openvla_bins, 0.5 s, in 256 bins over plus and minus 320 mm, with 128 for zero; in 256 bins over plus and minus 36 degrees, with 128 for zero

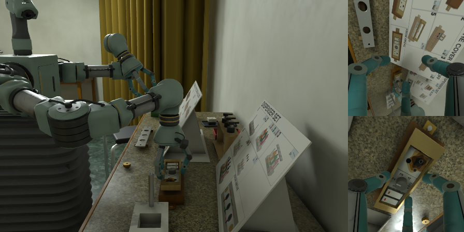R -15 167 818, -1 97 26, -100 -1 2, 65, tips 0 -41 148, 32 25 148, -32 25 149. L -115 -110 1113, 56 82 6, 71 -52 48, 67, tips 0 42 147, 36 -21 146, -36 -21 146. Base. Camera 430, 1 -97 -25

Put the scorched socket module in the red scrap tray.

128 119 126 128 128 128 90 128 128 128 128 128 128 128 128 128 128 128 128 128 128 128 121 128 128 128 128 128 128 128 128 128 128 128 128
